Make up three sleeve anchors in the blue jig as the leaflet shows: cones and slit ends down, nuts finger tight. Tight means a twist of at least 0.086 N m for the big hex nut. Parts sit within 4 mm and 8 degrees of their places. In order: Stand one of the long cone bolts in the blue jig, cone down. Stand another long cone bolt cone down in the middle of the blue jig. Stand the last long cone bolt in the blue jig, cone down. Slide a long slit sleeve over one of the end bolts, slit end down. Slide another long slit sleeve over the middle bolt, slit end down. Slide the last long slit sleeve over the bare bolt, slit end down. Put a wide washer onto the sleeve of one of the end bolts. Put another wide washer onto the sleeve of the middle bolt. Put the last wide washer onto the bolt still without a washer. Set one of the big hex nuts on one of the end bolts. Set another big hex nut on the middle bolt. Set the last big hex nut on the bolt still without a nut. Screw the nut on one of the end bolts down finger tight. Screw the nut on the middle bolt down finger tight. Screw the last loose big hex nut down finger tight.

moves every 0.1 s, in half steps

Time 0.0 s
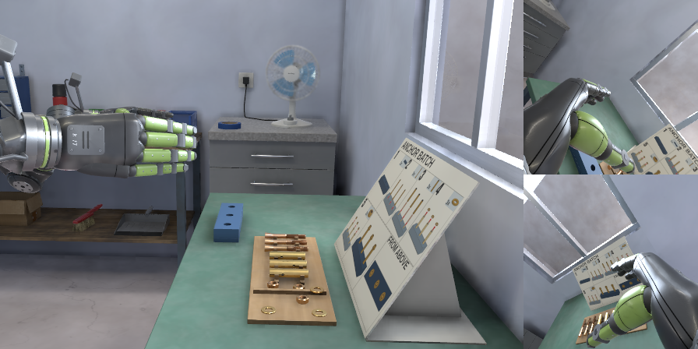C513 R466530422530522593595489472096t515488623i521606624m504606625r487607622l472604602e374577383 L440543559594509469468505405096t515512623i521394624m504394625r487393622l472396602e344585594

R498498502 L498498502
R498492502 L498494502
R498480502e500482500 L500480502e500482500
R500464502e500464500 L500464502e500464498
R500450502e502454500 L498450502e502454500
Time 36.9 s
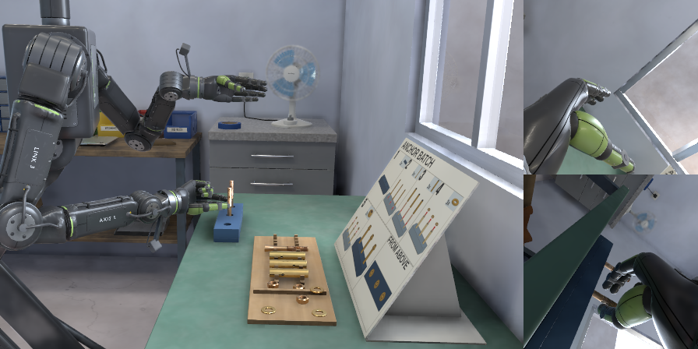C513 R480594566598505518482503598022t515528624i523565625m507566625r490540564l478539558e387582479 L497524604587509452452505413096t515512623i521394624m504394625r487393622l472396602e408566655

R466458493r500500502
R478438493
R496422492500502502500l501500500e484498506
R519420479500502510500e510504504
R543428459499502518500e544508487
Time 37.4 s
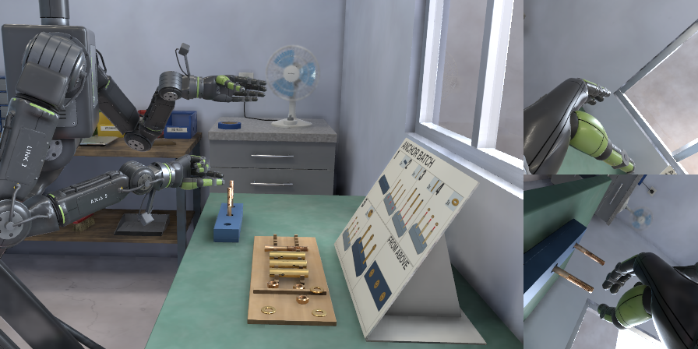C513 R479577562598510516483503599022t515528624i523565625m507566625r490540566l479539559e382581479 L496524604587509452452505413096t515512623i521394624m504394625r487393622l472396602e408566655

R558438440499502526500e571506474
R562448434499502532500e587502469
R562460436499504534500
R556472442497504536500
R550484448497504536500
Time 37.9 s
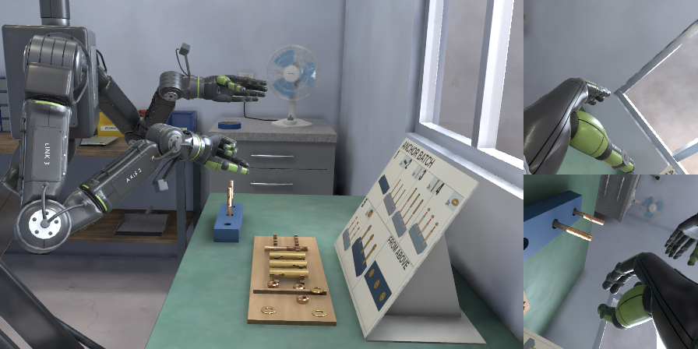C513 R495567546591539513485500599022t515528624i523565625m507566625r490540566l479539559e405580470 L497524603587509452452505413096t515512623i521394624m504394625r487393622l472396602e408566655

R545496453497504536500
R541506459497504536500
R535512463497504536500e560482492
R531516467497504536500
R529518471497504536500
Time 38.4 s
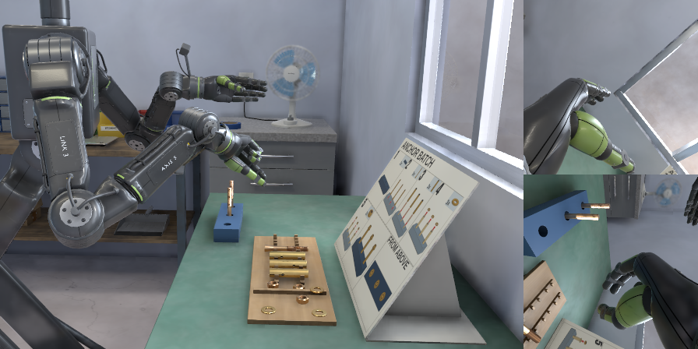C513 R505571535573568509489498599022t515528624i523565625m507566625r490540566l479539559e423575466 L497524603587510452452505413096t515512623i521394624m504394625r487393622l472396602e408566655

R529522473497506536500
R527526475499504536500
R527528475499504536500
R525528475497504536500
R523528477497504536500
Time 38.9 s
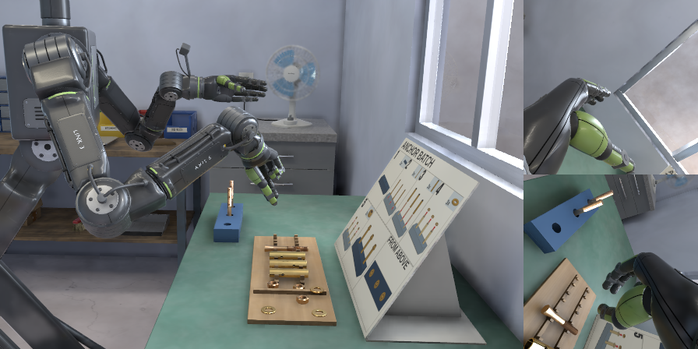C513 R512580528546589505494498600022t515528624i523565625m507566625r490540566l479539559e436570466 L497524603587510452452505413096t515512623i521394624m504394625r487393622l472396602e408566655

R523530477497504536500
R525532477497504536500
R525532479497504536500
R523530479497504534500
R521530479497504532500
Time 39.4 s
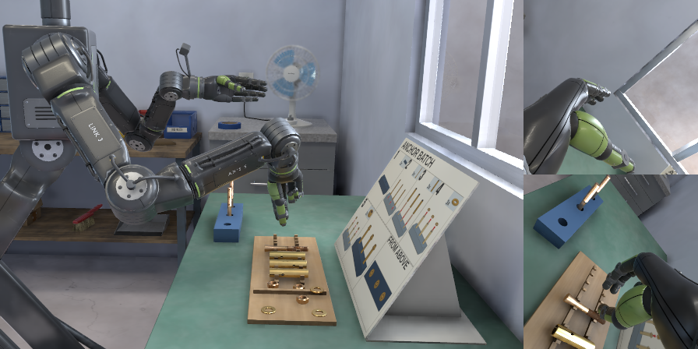C513 R518589522514599501498499600022t515528624i523565625m507566625r490540566l479539559e447564470 L497524603587510452452505413096t515512623i521394624m504394625r487393622l472396602e408566655

R519524481497504526500
R514518488499502520500
R506510494498500512500
R502502498
R500498500500502500500
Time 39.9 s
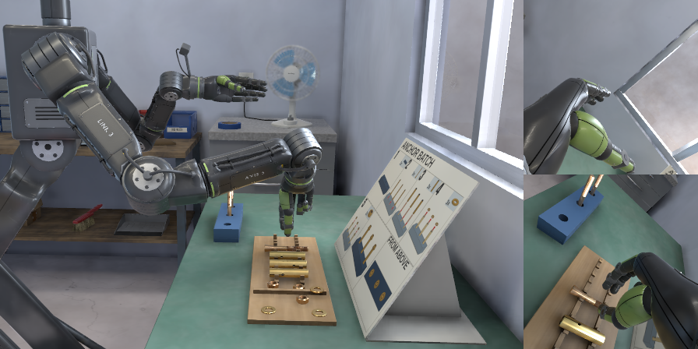C513 R520593519500600500499500600022t515528624i523565625m507566625r490540566l479539559e454561474 L497524603587510452452505413096t515512623i521394624m504394625r487393622l472396602e408566655

hold
R498498500500500500500
hold
hold
R496516502
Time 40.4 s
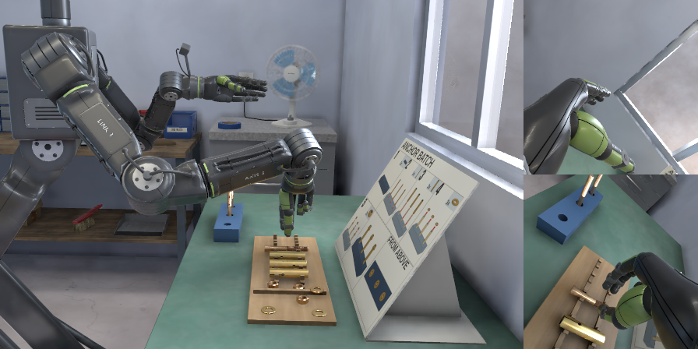C513 R520593519500600500500500600022t515528624i523565625m507566625r490540566l479539559e454561474 L497524603587510452452505413096t515512623i521394624m504394625r487393622l472396602e408566655

R496534502
R494540502
R496532500
R498524500
R498518500
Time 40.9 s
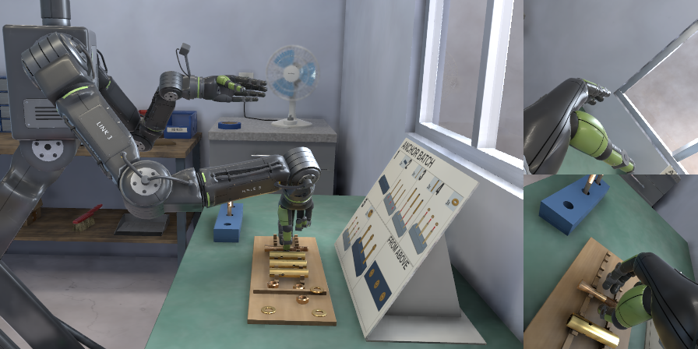C513 R520602519500600500500500600022t515528624i523565625m507566625r490540566l479539559e452563475 L497524603587510452452505413096t515512623i521394624m504394625r487393622l472396602e408566655

R496516500
R496514500
hold
hold
hold
R500496502
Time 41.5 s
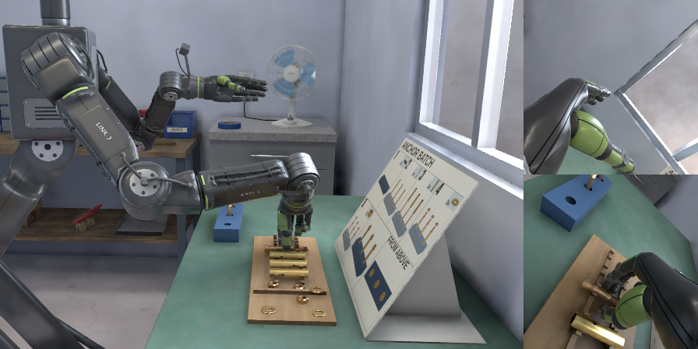C513 R520605519500600500500500600022t515528624i523565625m507566625r490540566l479539559e451564475 L497524603587509452452505413096t515512623i521394624m504394625r487393622l472396602e408566655

R498492500
R498490500
hold
hold
hold
Rt500505500i500496500m500495500
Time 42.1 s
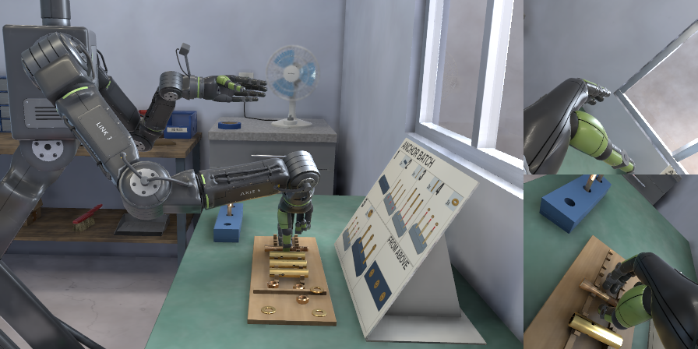C513 R520604519500600500500500600021t515529624i523565625m507566625r490540566l479539559e452564475 L497524603587510452452505413096t515512623i521394624m504394625r487393622l472396602e408566655

hold
Ri500496500m500495500
Rt500504500i500496500m500495500
Rt500504500i500496500m500495500
Rt500504500i500495500m500497500
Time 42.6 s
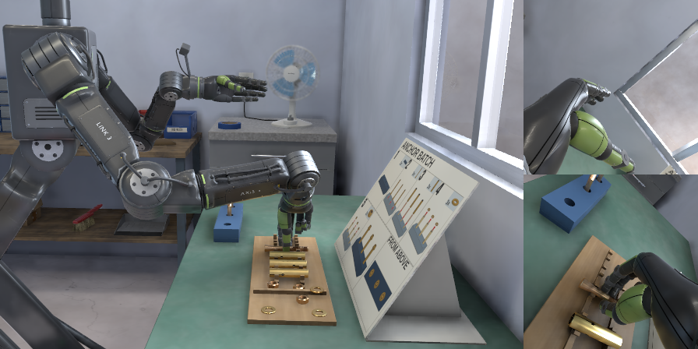C513 R520604519500600500500500600009t515535625i523559626m507559626r490540566l479539559e452564475 L497524603587510452452505413096t515512623i521394624m504394625r487393622l472396602e408566655

Rt500503499i500499500m499498499
Rt501511496i499496498m499494497r500501498l500500499
Rt502518493i498492496m499491495r500500497l500500497
Rt502520492i498490496m499489495
Rr500500497l501500497
Rr500500497
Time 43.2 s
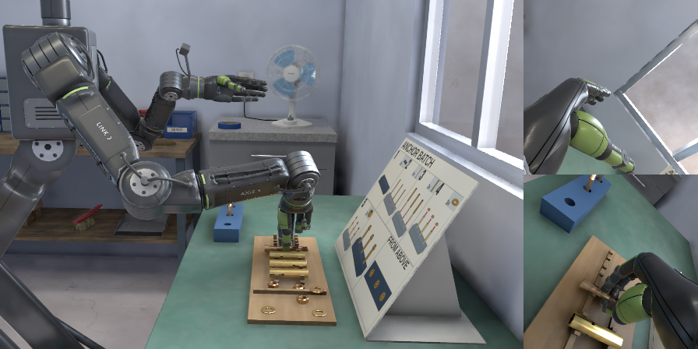C513 R520604519500600500500500600006t515537624i523558625m506558625r490540562l479539556e452564475 L497524603587510452452505413096t515512623i521394624m504394625r487393622l472396602e408566655

Rr500500497l501501498
Rr500500497l500500498
hold
Rr500501498l500500498
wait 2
Rr499501499l500501499
R498492500
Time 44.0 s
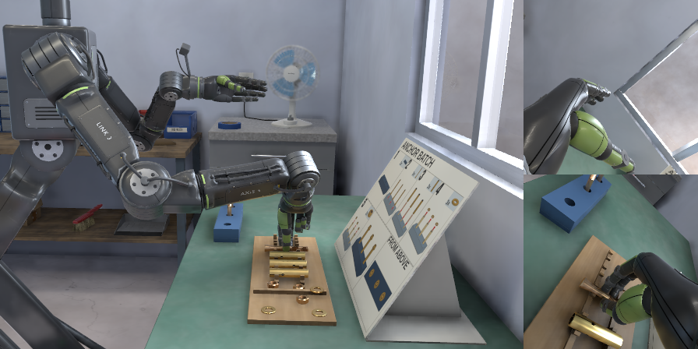C513 R520604519500600500500500600006t515537624i523558625m506558625r490541557l479540552e452564475 L497524603587510452452505413096t515512623i521394624m504394625r487393622l472396602e408566655

R498486500
R498482500t501519493r500501499l500501499
R498480502
R498470502
R500460502
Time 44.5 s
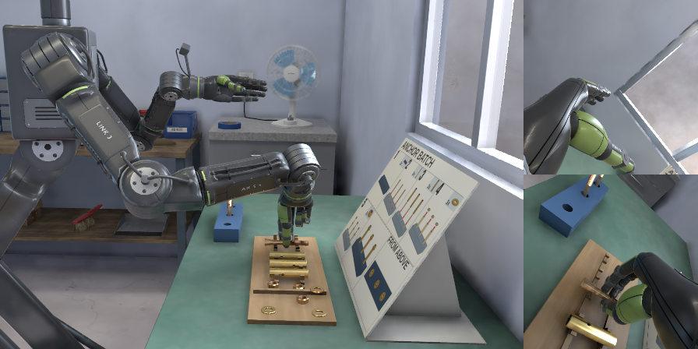C513 R520599519500600500500500600006t515537624i523558625m506558625r490542556l478541551e452563474 L497524603587510452452505413096t515512623i521394624m504394625r487393622l472396602e408566655

R500458500
R498464500
R498478502
R498490502
hold
